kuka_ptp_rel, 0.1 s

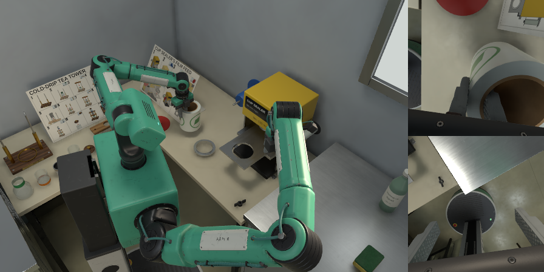R joints 132 36 -100 104 -54 97 -113, 482 -139 1274, 0 0 -100, 0 -100 0, 110. L joints 58 98 -76 111 88 -73 -57, 385 586 901, -2 -1 -100, 94 34 -2, 20. Torso joints 645. Base. Camera 12 -756 2152, 24 66 -71, 94 -35 0

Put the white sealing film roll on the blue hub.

L: PTP_REL {A1 -0.17, A2 1.01, A3 -0.41, A4 2.29, A5 -2.35, A6 3.32, A7 2.04}
L: GRIP(0.2)
